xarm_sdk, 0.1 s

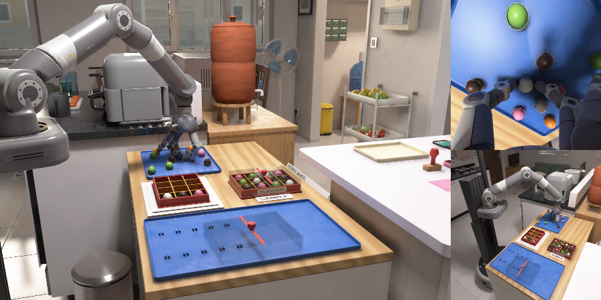R 657 277 28, 0 0 -100, -38 92 0, 38, tips 0 -32 176, 30 125 157, 0 30 178, -30 125 157. Base. Camera -8 -1214 535, 47 83 -29, 87 -50 -1
arm.set_servo_cartesian([656.9, 277.3, 28.1, -179.8, 0.1, -157.4])
arm.set_gripper_position(214)
arm.move_thumb(0.0, -32.1, 176.0)
arm.move_index(30.3, 124.6, 157.1)
arm.move_middle(0.0, 29.5, 178.2)
arm.move_ring(-30.3, 124.6, 157.1)
base.move(0.0, 0.0, 0.0)

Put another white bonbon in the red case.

arm.set_servo_cartesian([657.0, 277.2, 28.4, -179.8, 0.1, -157.4])
arm.set_gripper_position(179)
arm.move_thumb(0.0, -27.1, 176.5)
arm.move_index(30.3, 124.8, 156.6)
arm.move_middle(0.0, 25.5, 178.1)
arm.move_ring(-30.3, 124.8, 156.6)
